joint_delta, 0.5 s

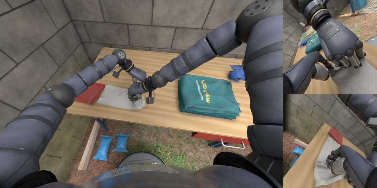R joints 110 16 -144 109 4 -6 100, 457 1 882, 2 5 -100, 33 94 6, 0, tips 15 46 121, 22 56 125, 4 55 124, -13 51 122, -27 52 109. L joints 64 12 -69 63 97 -75 -68, 546 -34 887, -1 -3 -100, 33 94 -3, 0, tips 16 -37 125, 20 -51 126, 8 -50 127, -12 -47 122, -27 -49 109. Torso joints 716. Base. Head -5 55. Camera 122 -6 1416, 57 -5 -82, -9 -100 0

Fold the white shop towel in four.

R411588533504413478468500t504522488i497483492m501492496r500500500l500501500 L499500500499500501498500t504463482i499521491m496513493r500500500l500500500 T502 B500500500 E501500
